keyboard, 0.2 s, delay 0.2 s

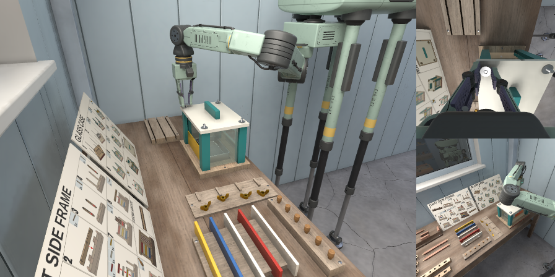R -93 320 971, 0 100 0, 94 0 35, 21. Base. Camera 1252, 0 45 89, 100 1 0

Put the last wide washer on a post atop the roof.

> a1 f4 x21
